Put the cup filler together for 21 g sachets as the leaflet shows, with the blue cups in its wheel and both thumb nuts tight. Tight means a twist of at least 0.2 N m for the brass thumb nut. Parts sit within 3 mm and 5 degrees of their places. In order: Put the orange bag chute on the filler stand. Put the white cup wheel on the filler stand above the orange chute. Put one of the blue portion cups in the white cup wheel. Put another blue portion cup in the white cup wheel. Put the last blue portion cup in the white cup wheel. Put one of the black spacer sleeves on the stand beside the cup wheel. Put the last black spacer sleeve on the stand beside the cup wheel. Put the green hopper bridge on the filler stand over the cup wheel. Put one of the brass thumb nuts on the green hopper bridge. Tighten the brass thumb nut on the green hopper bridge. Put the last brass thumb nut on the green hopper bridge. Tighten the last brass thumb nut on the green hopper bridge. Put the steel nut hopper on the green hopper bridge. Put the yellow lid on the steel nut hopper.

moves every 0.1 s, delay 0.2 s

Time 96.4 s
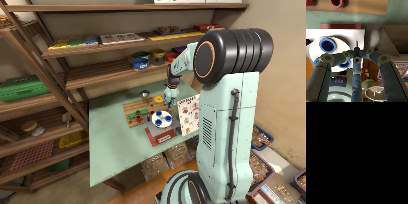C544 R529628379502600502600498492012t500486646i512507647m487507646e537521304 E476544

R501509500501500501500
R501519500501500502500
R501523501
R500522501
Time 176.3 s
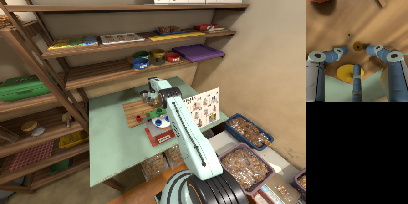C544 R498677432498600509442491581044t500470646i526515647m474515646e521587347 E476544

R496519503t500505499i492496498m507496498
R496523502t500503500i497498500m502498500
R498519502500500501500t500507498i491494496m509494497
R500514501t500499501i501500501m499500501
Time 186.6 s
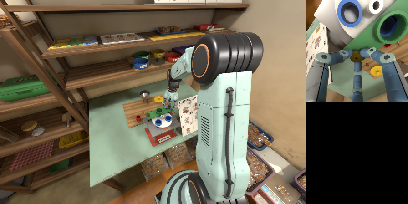C544 R530635379500600500449500586020t500481646i515508646m485511646e537523308 E476544

R500499499500552500500
R500499499500552500500
R500499499500553500500
R500500498499552500500
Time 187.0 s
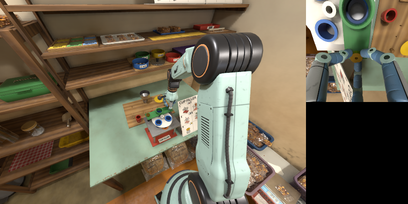C544 R530635379500600500526500597020t500481646i515508646m486511646e537523308 E476544

R499500498499552500500i483495492
R499499498499554500500
R499499498500553500500
R499500499500553499500
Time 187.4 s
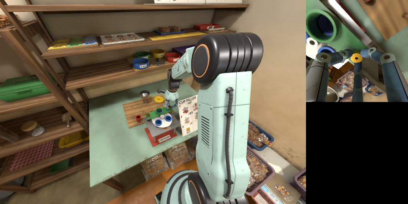C544 R530635379500600500587500549020t500481645i515508646m486511646e537523308 E476544

R499500499499552500500
R499499499499553500500
R498500499500553500500i483496492
R498500499500553500500
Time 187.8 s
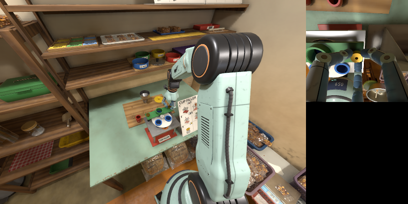C544 R530635379500600500596500471020t500481645i515508646m486511646e537523308 E476544

R498499499499553500500
R498500499499549500500
R498500499500531500500
hold
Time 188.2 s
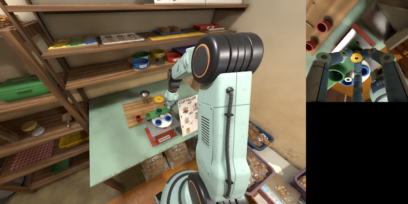C544 R530636379500600500547500412021t500481645i515509646m486511646e537523308 E476544

Ri482496491m515490491
hold
R499500500500500500500
hold
hold
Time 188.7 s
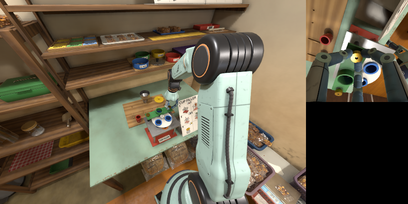C544 R530636379500600500530500404021t500481645i515509646m486511646e537523308 E476544

hold
R500500500500500500500
hold
hold
hold
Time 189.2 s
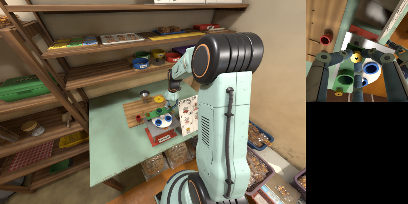C544 R530636379500600500529500404020t500481645i514509646m485511646e538523308 E476544

R499500500500499500500t500509496i484494492m514491492
R498500500500496500500t500504499i492498497m507496497
R498499500500489500500t500499500i500501500m500500501
R498499499500471500500t500498500i502501500m498501500
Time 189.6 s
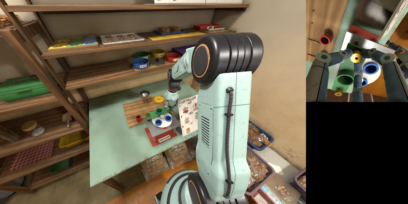C544 R530636379500600500531500405021t500481646i515509646m485511646e537523308 E476544

R498500499500454501500t500497500i502501500m498502500
R499500500500447501500
R500500501501445500500t500500499
R500500500501445500500t500501500i500499499
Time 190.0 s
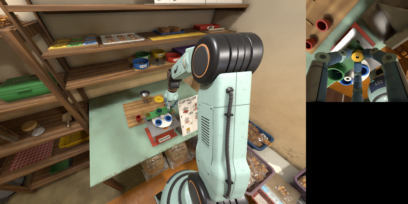C544 R530635379500600500579500439027t500478646i518512646m483513647e537523308 E476544

R500500500500446501500t500501500
R500500500500446501500
R500500500500445500500i499499499
R500500500501445500500
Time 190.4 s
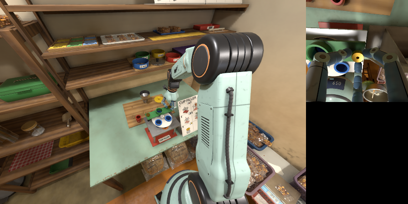C544 R530635379500600500598500518027t500479646i518512646m483513647e538523308 E476544

R500500500501445501500
R500500500500446500500
R500500500500446500500i500500501
R500500500500446500500
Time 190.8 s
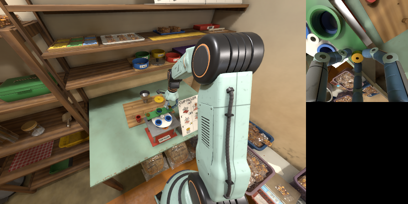C544 R530635379500600500553500585027t500479646i517511645m482513647e537523308 E476544

R500500500500445500500i501501501m498500500
R500500500500446500500
R500500500500446501500t500499500i502501500
R500500500500445501500t500498500m499499499
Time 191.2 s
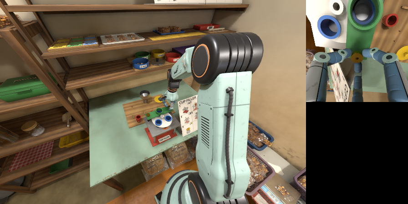C544 R530635379500600500474500597028t500479646i518512646m481513647e537523308 E476544

R500500500501446500500t500498501i502500500m499499500
R500500500501445500500t500498501
R500500500500446500500
R500500500500446500500
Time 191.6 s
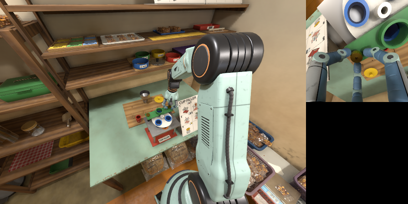C544 R530635379500600500411500546031t500477646i520512646m480513647e537523308 E476544

R500500500500446500500
R500500500501446500500i501500500
R500500500501445501500
R500500500500446500500
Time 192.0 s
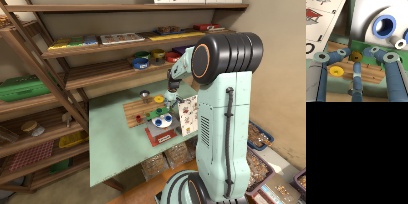C544 R530635379500600500406500465031t500476647i520512646m480512647e537523308 E476544

R500500500500446500500
R500500500500446500500
R500500500501449500500
R500500500501468501500
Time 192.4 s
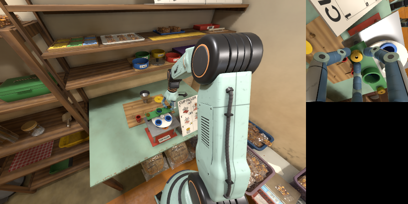C544 R530635379500600500461500408032t500476647i521512646m480512647e537523308 E476544

R500500500500489500500
hold
hold
R500500500500505500500t500505500i496498500m504497500
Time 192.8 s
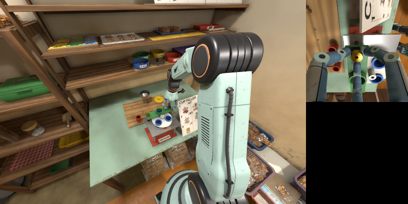C544 R530635379500600500490500401032t500476647i521512646m480512647e537523308 E476544

R500499500500511500500
R500499500500528500500t500505500m505497500
R499500500500546500500t500500499i496498500m505497500
R500500500500554500500t500500499i500501500m505497499
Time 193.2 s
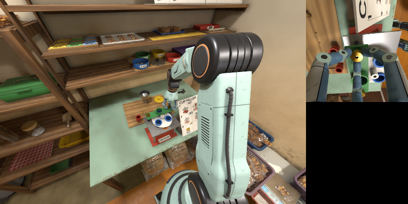C544 R530635379500600500469500405025t500479647i518510646m483510647e537523308 E476544

R500500500500555500500t500502499i499500499m501499499
R500500500499555500500t500507498i494497497m506495496
R500501500499555500500t500512496i488493494m511490493
R500501500499555500500t500515494i484491492m515488491
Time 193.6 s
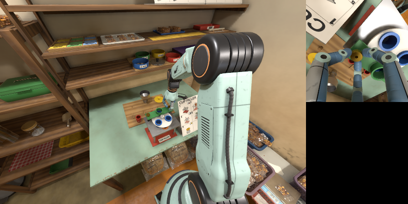C544 R530635379500600500409500458023t500479647i517510646m486510647e538523308 E476544

R500500499500554500500i486491493m515488491
R500500499500555500500
R500500499499555500500i488491493
R500500499499554500500m515488491
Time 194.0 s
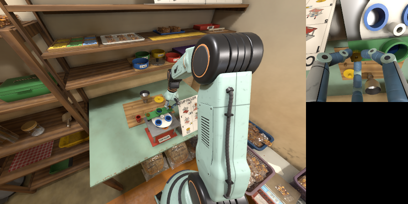C544 R530635379500600501408499539020t500481647i514510645m486510646e537523308 E476544

R500500499499555500500
R499500499499554500500
R499500499499555500500
R499500498500554500500
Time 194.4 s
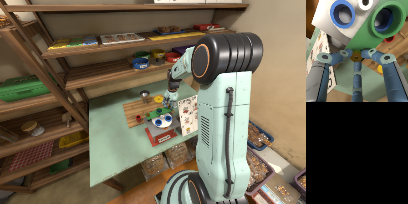C544 R530635379500600500467500594020t500481646i514510645m486510646e537523308 E476544

R499500498500554499500
R499500499499554500500i489489493m514487490
R498500499499555500500
R498500499500555500500
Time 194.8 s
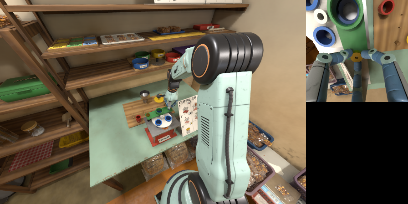C544 R530635379500600500546500589020t500481646i514510645m486510647e537523308 E476544

R498500499500554500500
R498500499500555500500
R498500500500554500500
R498500500500554500500m514485491
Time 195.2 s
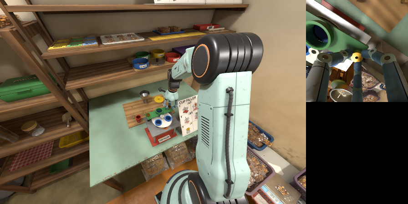C544 R530636379500600500597500525020t500481646i514510645m486510646e537523308 E476544

R498500500499555500500
R498500500499555500500
R498500500500555500500
R498500501500555499500
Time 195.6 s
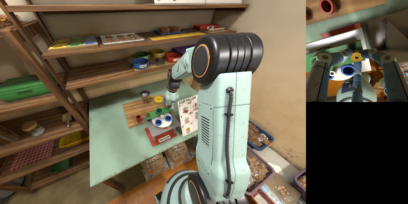C544 R530636379500600500585500447020t500481646i514510645m486510646e537523308 E476544

R498500501500551499500
R498500501500532500500
hold
hold
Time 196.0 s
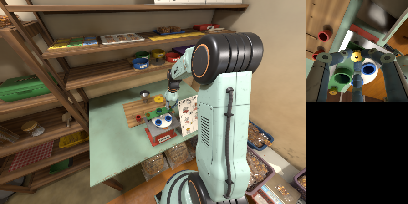C544 R530636379500600500531500405020t500481647i515509646m486510646e537523308 E476544

hold
R499500501500496500500t500507497i494494497m507493496
R499500501500489500500t500499500i499500500m501500500
R499500501500471500500t500498500i502501500m498501500
